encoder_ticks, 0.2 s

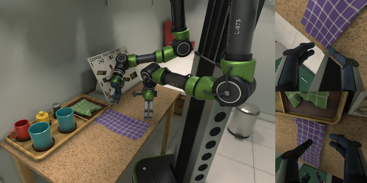R joints 11 -21 100 59 -69 89, 369 -147 67, 15 26 -95, -45 -84 -30, 44, tips 0 -31 145, 12 29 146, -12 30 147. L joints -58 -19 105 15 -71 134, 217 10 65, 7 32 -95, -18 -93 -33, 35, tips 0 27 146, 12 -25 147, -12 -25 147. Torso joints 785. Base. Camera 451 692 592, -22 -85 -47, -97 22 5
2171,1803,3188,2720,1264,3061,44,0,-31,145,12,29,146,-12,30,147,1384,1834,3243,2216,1242,3574,35,0,27,146,12,-25,147,-12,-25,147,785,0,0,2048

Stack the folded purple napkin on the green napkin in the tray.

2160,1711,3325,2592,1281,3147,55,0,-37,145,12,35,146,-12,36,146,1431,1805,3295,2228,1265,3633,38,0,28,146,12,-27,147,-12,-27,147,785,0,0,2048
